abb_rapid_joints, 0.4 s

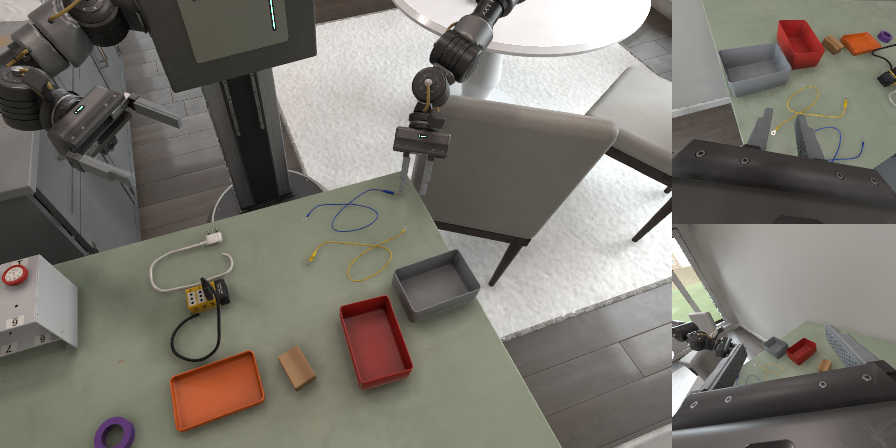R joints 56 67 -26 138 -42 -11 -74, 503 -222 392, 69 71 -14, 72 -69 0, 110. L joints 97 59 -117 126 -19 -29 -79, 547 224 128, 63 -46 -62, -59 -81 0, 32. Torso joints 692. Camera 1019 -144 846, -52 21 -83, 39 92 -1
T_ROB_R: MoveAbsJ [56.1,67.4,-26.3,137.9,-42.5,-10.8,-74.2], vmax, fine, tool0;
T_ROB_R: g_MoveTo 110.0;
T_ROB_L: MoveAbsJ [96.7,58.6,-117.4,126.4,-19.2,-28.8,-79.1], vmax, fine, tool0;
T_ROB_L: g_MoveTo 31.8;
Set_torso [691.7];

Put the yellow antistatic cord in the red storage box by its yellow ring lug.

T_ROB_R: MoveAbsJ [56.2,67.4,-26.4,137.9,-42.5,-10.9,-74.1], vmax, fine, tool0;
T_ROB_L: MoveAbsJ [90.1,55.7,-118.9,120.0,-11.5,-25.9,-87.2], vmax, fine, tool0;
T_ROB_L: g_MoveTo 17.8;
